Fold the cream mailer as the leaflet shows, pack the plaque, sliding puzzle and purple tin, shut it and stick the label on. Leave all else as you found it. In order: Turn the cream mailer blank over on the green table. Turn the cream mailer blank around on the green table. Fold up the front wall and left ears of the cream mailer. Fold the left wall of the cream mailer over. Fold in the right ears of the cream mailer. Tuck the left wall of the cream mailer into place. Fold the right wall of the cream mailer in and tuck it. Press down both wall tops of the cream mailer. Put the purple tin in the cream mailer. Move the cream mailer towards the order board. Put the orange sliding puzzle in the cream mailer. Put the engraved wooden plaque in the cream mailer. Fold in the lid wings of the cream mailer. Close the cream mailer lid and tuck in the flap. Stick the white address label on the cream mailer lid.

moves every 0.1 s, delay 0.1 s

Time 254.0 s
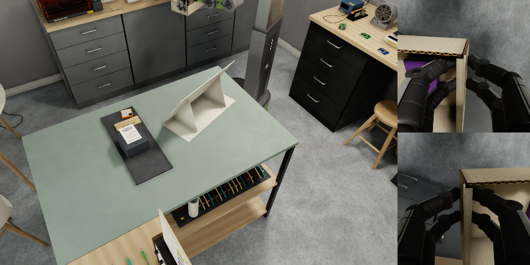C548 R507777870494599491444489418004t519490646i518511646m482510646r482490646e579729841 L473777820506599508444510418004t519509646i518489646m482489646r482509646e527735767

B525507521
B528507525
B532508528
B535509530
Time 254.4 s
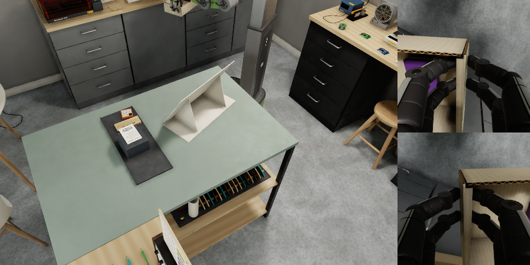C548 R491777868495599491449489414004t519490646i518511646m482510646r482490646e566729843 L460777816505600508449510414004t519509646i518489646m482489646r482509646e518735766

B538511532
B540511535
B543512538
B546512540
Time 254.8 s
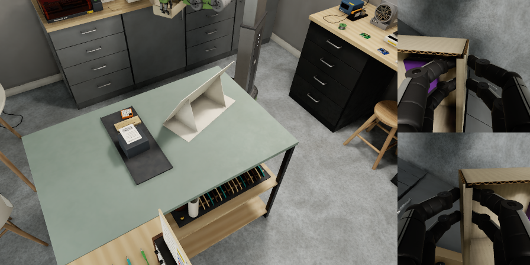C548 R466777862496599490458489410004t519490646i518511646m482510646r482490646e544729844 L440777807505600509458510410004t519509646i518489646m482489646r482509646e503735764

B548513542
B550514543
B552515545
B554515547
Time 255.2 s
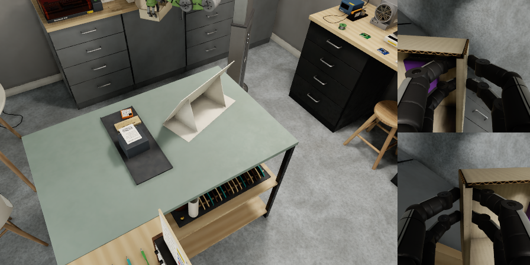C548 R436777851497599490469489405004t519490646i518511646m482510646r482490646e516729843 L417777794503600509469510405004t519509646i518489646m482489646r482509646e485735758

B556515549
B557516550
B558516550
B559517551
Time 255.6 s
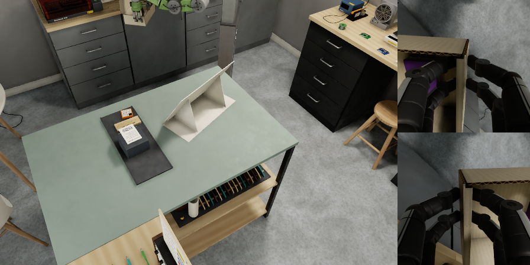C548 R403777834499599489483489402004t519490646i518511646m482510646r482490646e484729838 L392777775502600510483510402004t519509646i518489646m482489646r482509646e465735750

B560517552
B560517552
B561517552
B561517553
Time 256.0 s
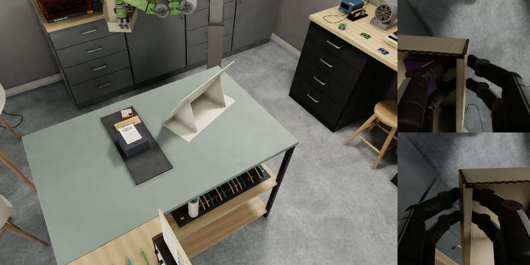C548 R371777812500599489498489401004t519490646i518511646m482510646r482490646e450729827 L369777751501599510498510401004t519509646i518489646m482489646r482509646e446735737

B560517553
B560517552
B559517551
B559517551
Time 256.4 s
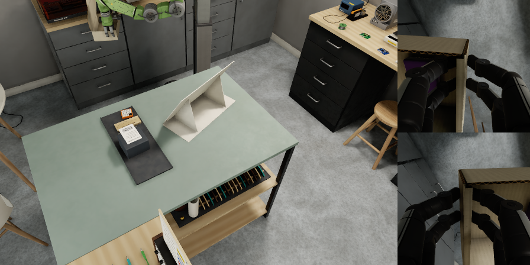C548 R342777784502599490513489401004t519490646i518511646m482510646r482490646e418729812 L350777724499600510513510401004t519509646i518489646m482489646r482509646e427735722

B557516550
B556516549
B555515548
B554515546
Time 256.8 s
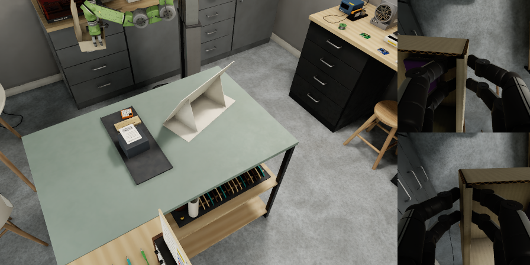C548 R319777753503599490527489404004t519490646i518511646m482510646r482490646e391729792 L336777695498599510527510404004t519509646i518489646m482489646r482509646e413735704

B551514544
B549514543
B547513541
B545512539
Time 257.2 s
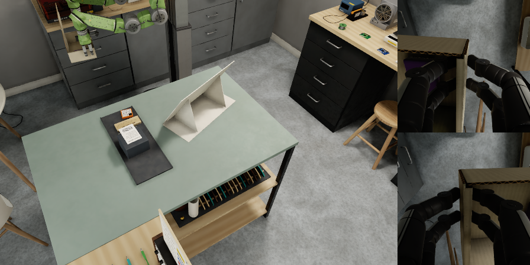C548 R303777724505599491539489409004t519490646i518511646m482510646r482490646e368729771 L327777668496599509540510409004t519509646i518489646m482489646r482509646e402735687

B542511536
B539510534
B536510531
B533509529
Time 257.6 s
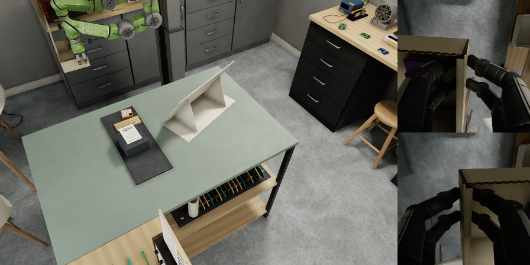C548 R293777699506599491549490413004t519490646i518511646m482510646r482490646e352729752 L322777646495599509549510413004t519509646i518489646m482489646r482509646e394735672

B530508526
B527507523
B523506520
B520505517
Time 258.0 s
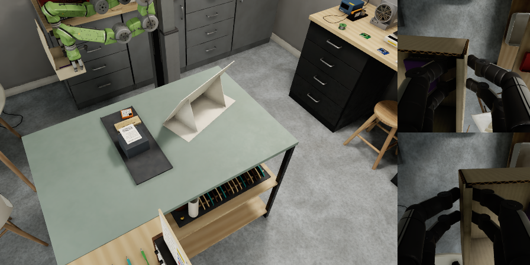C548 R287777680506599492555490417004t519490646i518511646m482510646r482490646e342729737 L320777630495599509555510417004t519509646i518489646m482489646r482509646e390735661

B516504514
B513503511
B509502508
B506501505
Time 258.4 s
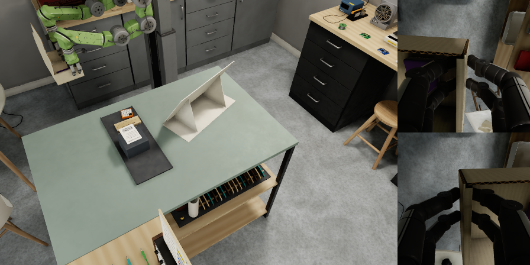C548 R285777670506599492558490419004t519490646i518511646m482510646r482490646e337729728 L320777621494599508558510419004t519509646i518489646m482489646r482509646e388735654

Rt500512495m500483492r500519490
hold
hold
hold
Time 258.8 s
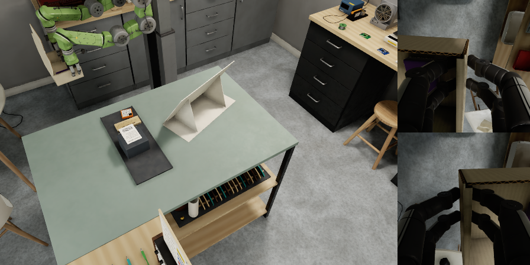C548 R284777669506599492559490420004t519490646i518511646m482510646r482490646e336729727 L320777620494599508559510420004t519509646i518489646m482489646r482509646e388735653

hold
hold
hold
B503497505
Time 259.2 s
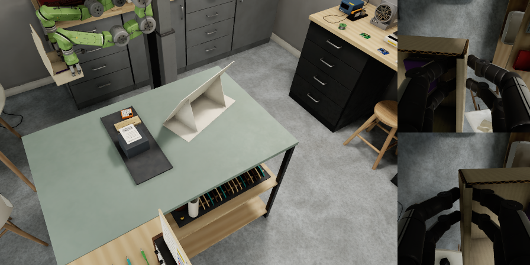C548 R284777669507599492559489420004t519490646i518511646m482510646r482490646e336729726 L320777620494599508559510420004t519509646i518489646m482489646r482509646e388735653

B508493512
B513489520
B518485526
B523481533
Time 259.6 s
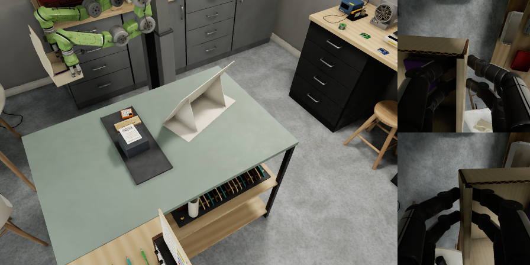C548 R282777665507599492562490422004t519490646i518511646m482510646r482490646e332729724 L320777617494599508562510422004t519509646i518489646m482489646r482509646e386735652

B528477540
B532474547
B536471554
B540468559
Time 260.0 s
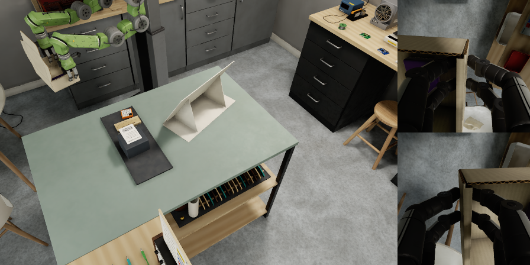C548 R274777650508599493571489430004t519490646i518511646m482510646r482490646e318729716 L317777608493599507571510430004t519509646i518489646m482489646r482509646e380735651

B544465565
B548462569
B551460574
B554458577
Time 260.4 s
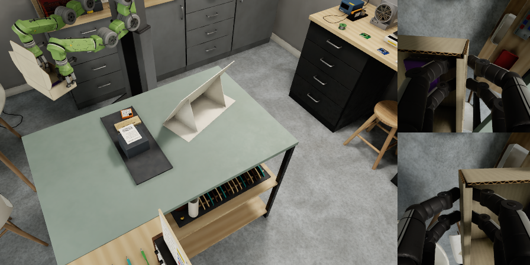C548 R267777626509599494583490445004t519490646i518511646m482510646r482490646e298729700 L317777593492599506583510445004t519509646i518489646m482489646r482509646e371735647

B556457581
B558456583
B559455585
B561455586
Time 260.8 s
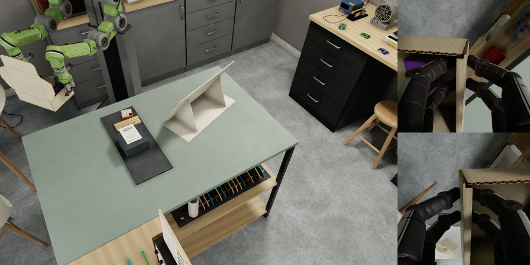C548 R264777595510599497593489466004t519490646i518511646m482510646r482490646e277729675 L321777574491600504594510466004t519509646i518489646m482489646r482509646e360735640

L501499501500500500500 B561454587
B561454587
L501500500 B560454587
B559456585
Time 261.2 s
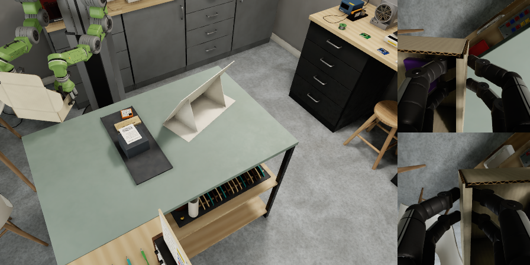C548 R269777562511599499599489491004t519490646i518511646m482510646r482490646e262729642 L329777556490600501599510491004t519509646i518489646m482489646r482509646e351735630

B558456583
Lt500486493i500518492m500520490 B556457581
B554459578
B550461573
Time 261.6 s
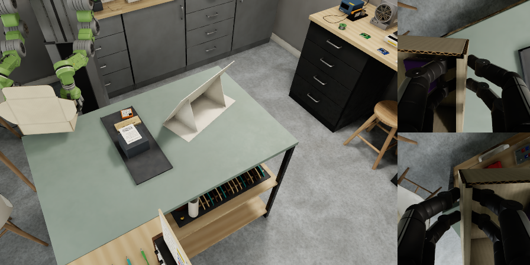C548 R282777532510599502598489515004t519490646i518511646m482510646r482490646e255729608 L342777541490600499598510515004t519509646i518489646m482489646r482509646e345735618

B547463568
B544465564
B541468559
L501499502 B536471553
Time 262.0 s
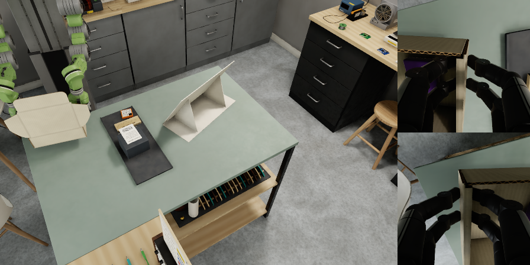C548 R297777511510599504594489534004t519490646i518511646m482510646r482490646e256729580 L354777532491600497594510534004t519509646i518489646m482489646r482509646e342735607

B531475546
B527478540
B522482533
B517485526
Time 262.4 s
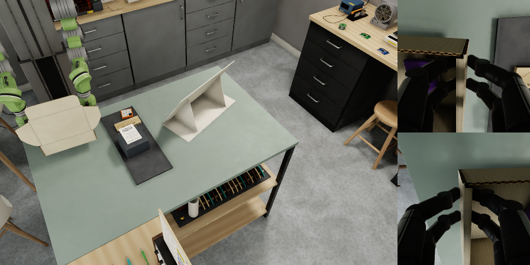C548 R309777499509599505588489546004t519490646i518511646m482510646r482490646e260729561 L363777527491600496588510546004t519509646i518489646m482489646r482509646e342735600

B512489518
B507494511
hold
hold
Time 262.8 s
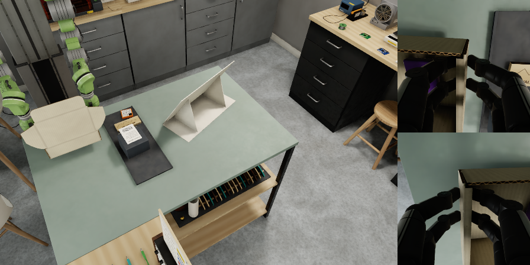C548 R314777495509599506586489550004t519490646i518511646m482510646r482490646e263729553 L367777525491600496586510550004t519509646i518489646m482489646r482509646e342735597

hold
hold
hold
hold
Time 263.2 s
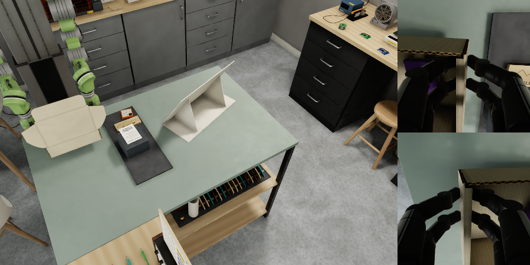C548 R315777496509599505586490550004t519490646i518511646m482510646r482490646e263729553 L367777526491600495586510550004t519509646i518489646m482489646r482509646e342735597

hold
hold
hold
R499507502 L499507502
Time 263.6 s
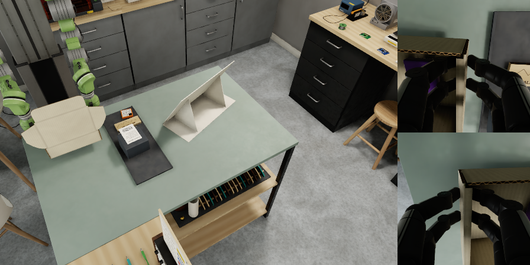C548 R314777495509599506586489550004t519490646i518511646m482510646r482490646e263729553 L367777526491600496586510550004t519509646i518489646m482489646r482509646e342735597

R499516501 L500515501
R500519500 L500519500
R500517500 L500518500
R499516501 L499517501
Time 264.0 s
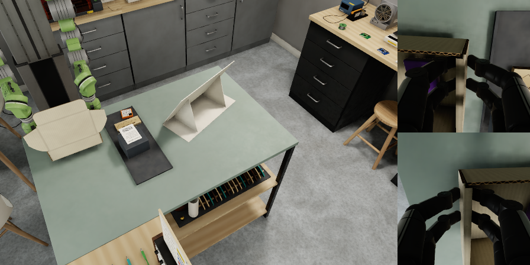C548 R315783495509599506586489550004t519490646i518511646m482510646r482490646e263732553 L367783526491600496586510550004t519509646i518489647m482489646r482509646e342738597

R499515502 L499515502
R499512502 L499512502
R499510501t500509496i500484492m500487494r500514494 L499510501t500489495i500514494m500516493r500487494
R499506501t500503499i500494498m500495498r500505498 Lt500496498i500505498m500506498r500495498
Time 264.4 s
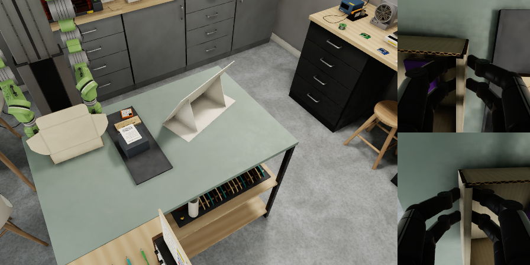C548 R314789496509599506586489550004t519490646i518511646m482510646r482490646e262735553 L367789526491600496586510550004t519509646i518489647m482489646r482509646e341741598

Rt500499500i500501500m500501500r500499500 Lt500501500i500499500m500499500r500501500
Rt500499500i500501500m500501500r500499500 L500500501t500501500i500499500m500499500r500501500
Rt500498500i500502500m500502500r500499500 Lt500501500i500498500m500498500r500502500
Rt500498500i500502500m500502500r500498500 Lt500502500i500498500m500498500r500502500
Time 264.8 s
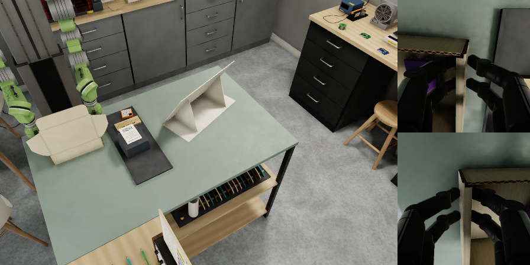C548 R314791496509599506586489550009t519488647i518513646m482512647r482488646e262736554 L367790526491600495586510550008t519511647i518487647m482487647r482511646e341742598

Rt500494500i500505500m500506500r500495500 Lt500506500i500495500m500495500r500506500
Rt500492500i500508500m500508500r500491500 Lt500509500i500492500m500491500r500509500
Ri500506500r500493500 Lm500493500
Li500496500m500497500
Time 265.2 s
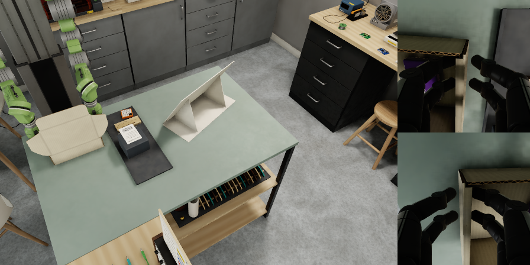C548 R314791496509599506586489550021t519482647i518519646m482518646r482482646e262736554 L367791526491600495586510550021t519519647i518482647m482481647r482517646e341742598

hold
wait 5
L498499500
hold
hold
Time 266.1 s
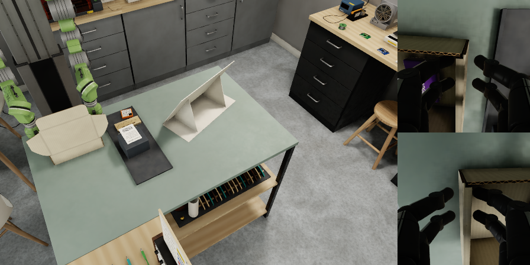C548 R314791496509599506586489550025t519480647i518520647m482521647r482479646e262736554 L367791526491600495586510550026t519521647i518479647m482479647r482521646e341742598

hold
R499477500501503498500t500497500i500502500m500502500r500498500 L500484501t500505500i500495500m500495500r500506500
R498457498503506497500 L501467502t500511500i500489500m500489500r500511500
R495459494508511495500i500502500 L505455503500501500500t500516500i500484500m500484500r500516500
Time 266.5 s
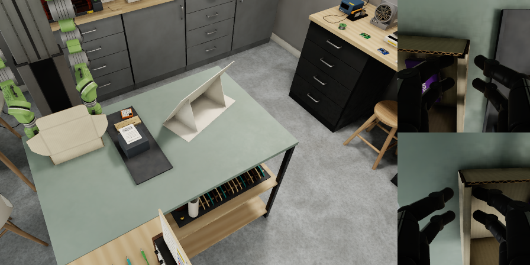C548 R314788495510599506587488549026t519479647i518521647m482521647r482479646e262735553 L367789526491600495586510550028t519522647i518478647m482479647r482522646e341741598

R493475489514517494500 L513453506501502499500t500516500i500483500m500483500r500516500
R492488484518521493500 L528463512502503497500
R491493482520522492500 L542478519502504497500
R491495482520523492500 L547493529502504497500
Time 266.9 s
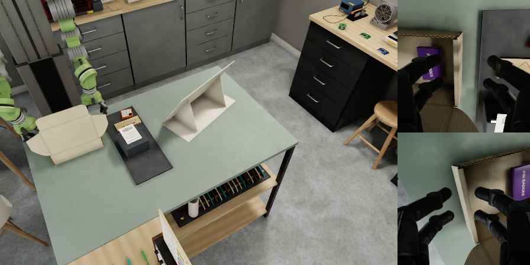C548 R312775492521596519593474525030t519477647i518523647m482523647r482477646e261725546 L373771528493600496588508548063t519540647i518461647m482461647r482539647e344731596

R491494483520523492500 L545502538502503496500
R490494485520523493500e490502475 L539509547502503496500e505500522
R490494485520523492500e488506477 L534512551501503497500
R490495484519523492500e487507480 L527511545501502498500e501505514
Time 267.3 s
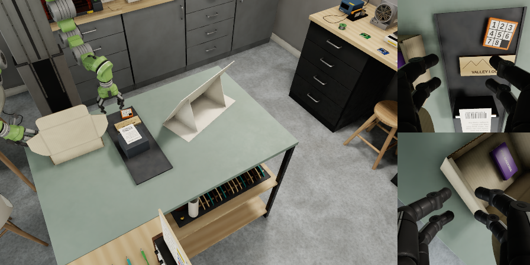C548 R309773484541584536591462484030t519477647i518523647m482523647r482477646e257721535 L392771542497600499590503543067t519542647i518458647m482459647r482541646e349730602

R490496484519523492500 L521509535501501498500
R490496484520523493500 L512505519
R489497484521523493500 L504502507
R488497485520523494500
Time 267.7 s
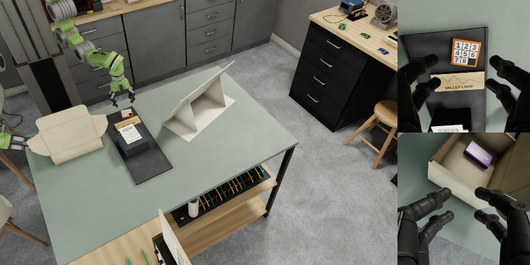C548 R306771478563567540574463445030t519477647i518523647m482523647r482477646e251721528 L402775557500600499591501541067t519542647i518458647m482458647r482541646e349733609

R487497487520523494500
R487496488521523494500
R487497488521523494500
R488497488520522494500
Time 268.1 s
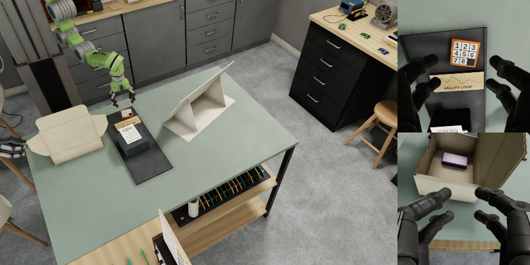C548 R301769471581548533548479415030t519477647i518523647m482523647r482477646e245721526 L402775556500600500591500541067t519542647i518458647m482458647r482541646e349733609

R489498489519521494500
R493498493512514496500
R497499498
hold
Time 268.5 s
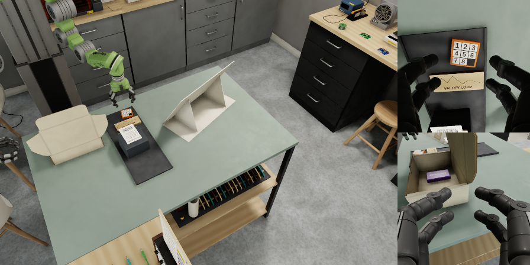C548 R297768466592534519521499402030t519477647i518523647m482523647r482477646e240724528 L402775557500600500591500542067t519542647i518458647m482458647r482541646e349733609

hold
hold
hold
R500499502
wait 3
L500512500500504500500
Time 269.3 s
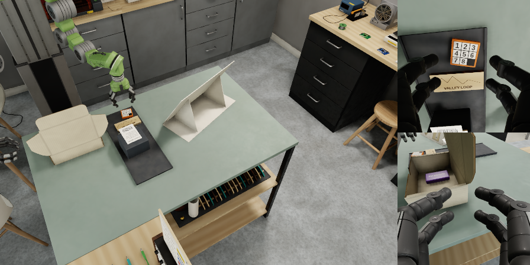C548 R297768466592534519520499402030t519477647i518523647m482523647r482477646e240724528 L402775557500600500591500542067t519542647i518458647m482458647r482541646e349733609

L501525498500507500500
R500499501501500500500 L501532497500508500500
L501529498500508500500
L501518499
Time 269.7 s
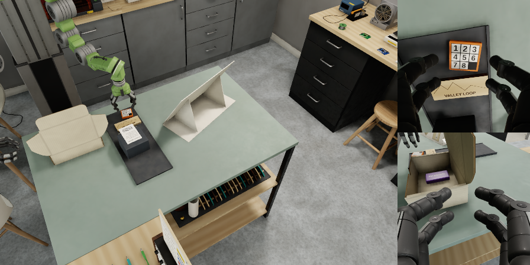C548 R297768466592534519520500402030t519477647i518523647m482523647r482477646e240724528 L402783556500600500594500534067t519542647i518458647m482458647r482541646e349738609

R500499502
L499500501
hold
L499500501
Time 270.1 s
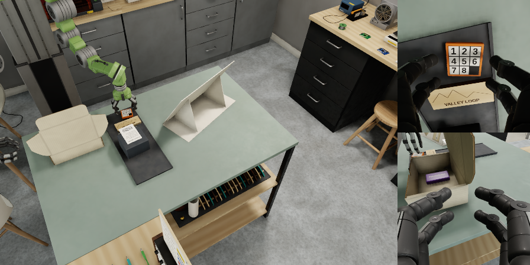C548 R297768466592534519520500402030t519477647i518523647m482523647r482477646e240724528 L403788555500600500595500530067t519542647i518458647m482458647r482541646e349741609

L500506502
L500512502
L500515502500499500500
L499514501
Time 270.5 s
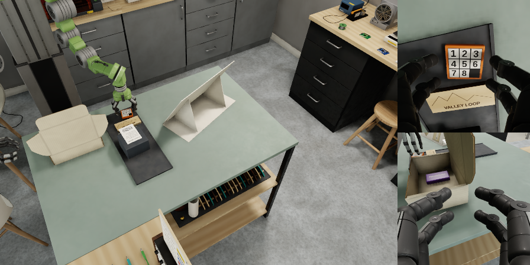C548 R297768466592534519520500402030t519477647i518523647m482523647r482477646e240724528 L402791555500600500595500530067t519542647i518458647m482458647r482541646e349742609

L499511501
L499507501
L500504501
hold
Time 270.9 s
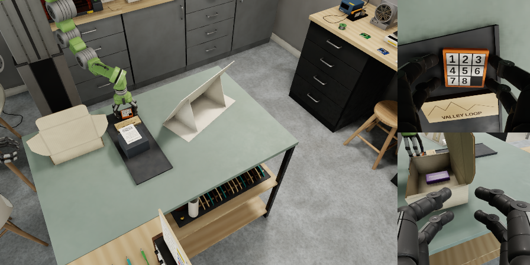C548 R297768466592534519520500402030t519477647i518523647m482523647r482477646e240724528 L402795555500600500595500531067t519541647i518458647m482458647r482541646e348744609

hold
hold
Lt500497500i500503500m500503500r500497500
Lt500495500i500505500m500505500r500495500
Lr500495500
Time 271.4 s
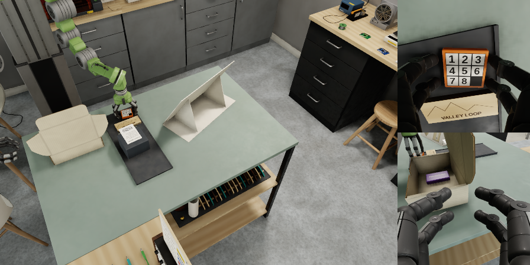C548 R297768466592534519520500402030t519477647i518523647m482523647r482477646e240724528 L402796555501600501595499531066t519541646i518459647m482459647r482541646e348744609

Lt500495500i500505500m500505500r500495500
Lt500495500i500505500m500505500r500495500
Lt500495500i500505500m500501500r500499500
Lt500495500i500500499r500501500
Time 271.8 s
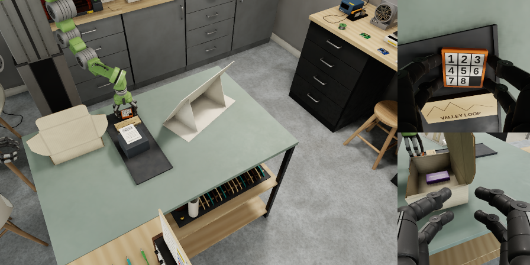C548 R297768466592534519520500402030t519477647i518523647m482523647r482477646e240724528 L403796555501600501595499531059t519539646i518464647m482463647r482537647e348744609

Lt500499500i500502499m500502499r500498500
Lt500494499i500510498m500511498r500489498
Lt500489498i500519496m500518496r500481496
Lt500485497i500522495m500522495r500477495
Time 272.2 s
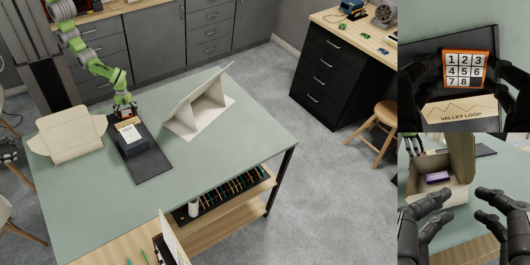C548 R297768466592534519520500402030t519477647i518523647m482523647r482477646e240724528 L402796555500600501595500531056t519537646i518465646m482465646r482537646e348744609

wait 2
L499484500
L497468497
L489458485499498500500
L479459471500496500500
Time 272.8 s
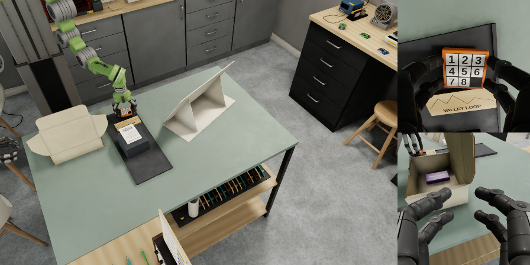C548 R297768466592534519520500402030t519477647i518523647m482523647r482477646e240724528 L402790554500600500595500531055t519537646i518466646m482466646r482536646e349741609

L473460460500495500500
L469464455500495500500
L465471454500495500500
L460479456500496501500
